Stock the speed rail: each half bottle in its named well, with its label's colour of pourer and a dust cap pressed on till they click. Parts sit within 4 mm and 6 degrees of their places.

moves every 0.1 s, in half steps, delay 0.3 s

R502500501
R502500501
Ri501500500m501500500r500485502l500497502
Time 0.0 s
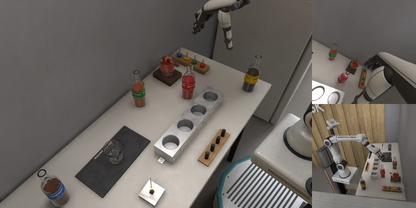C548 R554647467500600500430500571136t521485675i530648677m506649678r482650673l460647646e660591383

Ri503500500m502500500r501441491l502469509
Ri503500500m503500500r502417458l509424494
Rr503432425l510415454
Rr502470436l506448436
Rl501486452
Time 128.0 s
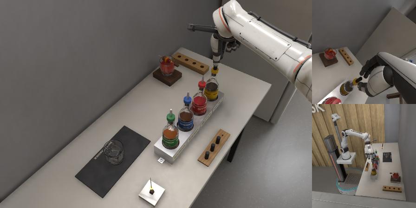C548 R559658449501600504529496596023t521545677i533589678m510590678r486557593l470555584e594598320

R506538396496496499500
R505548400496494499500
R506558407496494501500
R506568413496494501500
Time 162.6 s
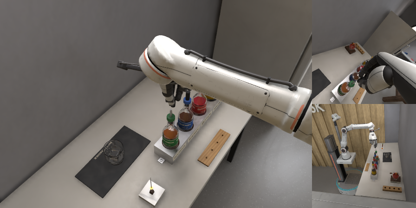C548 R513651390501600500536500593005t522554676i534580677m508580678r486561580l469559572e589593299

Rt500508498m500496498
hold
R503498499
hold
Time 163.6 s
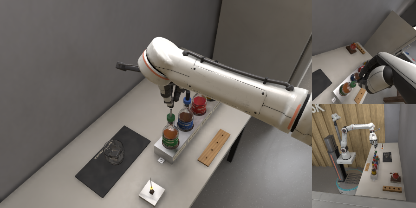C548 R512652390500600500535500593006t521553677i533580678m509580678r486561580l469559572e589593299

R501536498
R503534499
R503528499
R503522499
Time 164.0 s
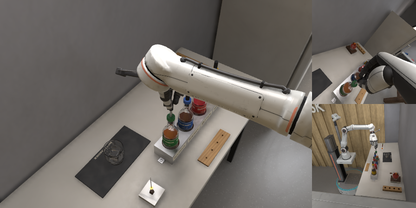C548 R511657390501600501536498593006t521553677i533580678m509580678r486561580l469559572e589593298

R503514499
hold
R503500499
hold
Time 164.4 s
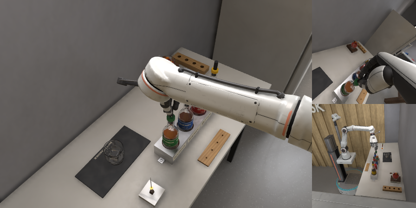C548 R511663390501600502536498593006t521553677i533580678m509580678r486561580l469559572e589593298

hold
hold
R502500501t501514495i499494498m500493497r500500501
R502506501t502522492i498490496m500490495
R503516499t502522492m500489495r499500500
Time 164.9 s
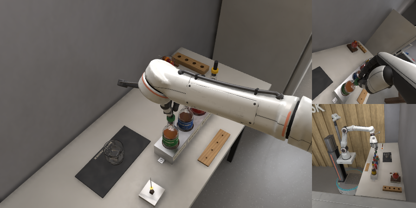C548 R512665390501600502536498593006t521553677i533580678m509580678r486561580l469559572e589593298

R503524499t502523492i498489496m499488495
R501530498t502526490i498488495m499487494
R501536498t503530488i497487495m499486493r500500499
R501536498t504531487i497487495m499485493
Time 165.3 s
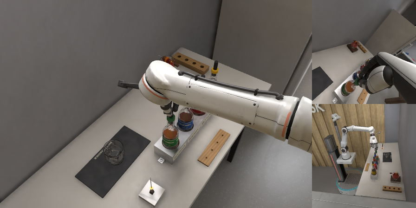C548 R512666390501600502535498593004t522554676i533579677m509579677r486561580l469559573e589593298

R501536498
hold
R500532500
R502528501
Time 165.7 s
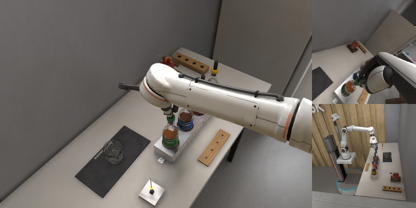C548 R512667390500600503535497593003t522555676i534578677m509579676r486561580l469559572e589593298

R502524501
R502514501
R502502501
R502494501
R502486501
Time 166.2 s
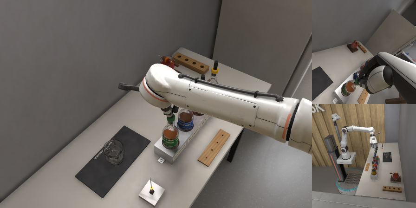C548 R512667390501600503535497594002t522555676i534578677m508579677r486561580l469559572e589593298

R502484501t503527490i497488496m499486494r500501499l500501500
R503484499t502528488i497487495
Rt502529488m500485493
Ri496486494m500486493
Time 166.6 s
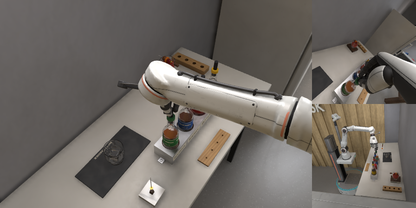C548 R512666390501600502536498593002t523555676i534579677m508579677r486561580l469559572e589593299

hold
hold
hold
R503502499
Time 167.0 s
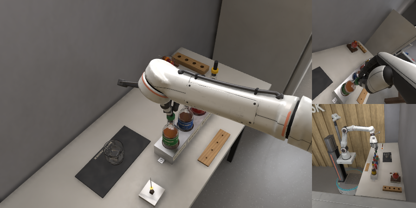C548 R512665390501600502536498593002t523556676i534579677m508579677r486562579l468560572e589593298

R503508499
R503508499
R503504499
R503500499
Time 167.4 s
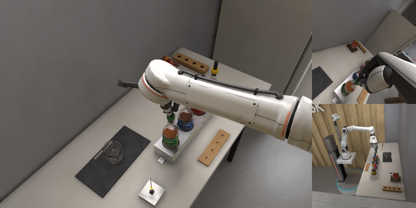C548 R512665390501600502536498593002t523556676i534579677m508579677r486562579l468560572e589593298

hold
Rt500529487
hold
R500502500t500522491i498489496m500489495
Rt500508498i499496499m500496499
R503500499t500499500i500501500m500501500
Rt500499500i500502500
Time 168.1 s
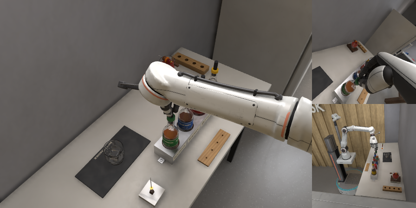C548 R512666390501600502536498593002t523555676i534579677m508578677r486562579l468560572e589593298

Rt500499500i500502500m500502500
Rt500499500i500503500m500503500
Rt500494499i499506500m500507500r500499502l500499502
R502494501t499487499i500513500m501514500r500500505l501497506
R502484501t499481499i500516500m501517500r500499506l501498504
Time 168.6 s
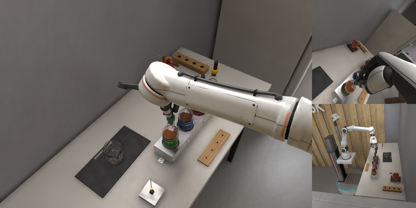C548 R512666390501600502536498593007t523552677i534581678m508580677r486562579l468560572e589593298

R503460499t499482501i500517501m501517501r500495506l501498507
R504436495t499486501i500514501m500514501r500496506l500500504
R510414489i500508500m500508500r500500505l500501504
R520408480r500501505l501500502
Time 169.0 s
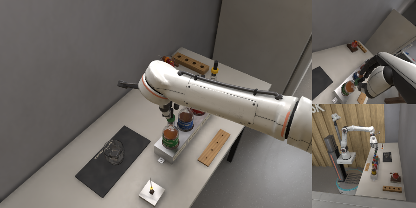C548 R512666390501600502536498593026t522543676i534591678m508591677r486561583l469558576e589593299

R532416469r500500503l501500502
R538432461r500499502l501499501
R537452462r500499501l500499501
R530470470r500500501l500499501
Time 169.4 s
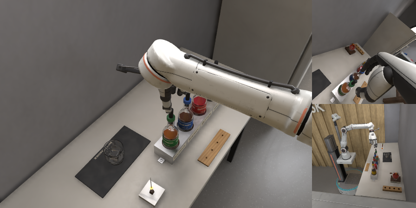C548 R513651388501600502536498593059t521527677i534607678m509607678r486558590l469557581e591592296

R519486483l501499501
R510494491
Rl501500501
R503498499
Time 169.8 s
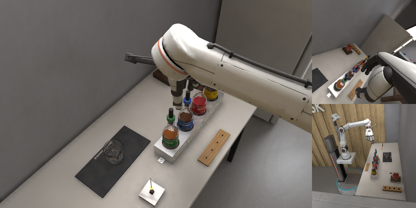C548 R520638381500600502535498593060t521526677i534607678m509607678r486557593l469556583e599590291

hold
hold
hold
hold
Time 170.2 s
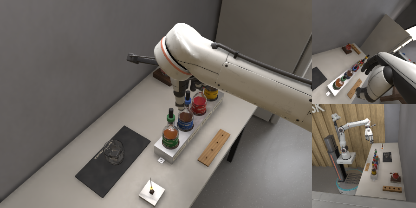C548 R522636379501600502535498593060t521526677i534607678m509607678r486557594l470556584e600590291

hold
hold
hold
hold
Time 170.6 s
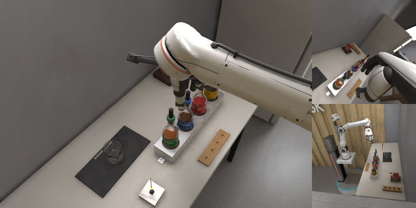C548 R522636379501600502536498593060t521526677i534607678m509607678r486557594l470556585e600590291

hold
hold
hold
hold
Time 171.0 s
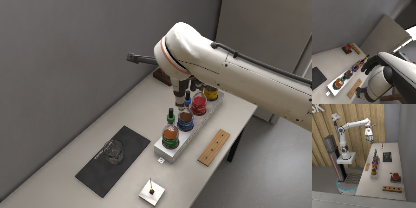C548 R522636379501600502536498593060t521526677i534607678m509607678r486557594l470556585e600590291

done
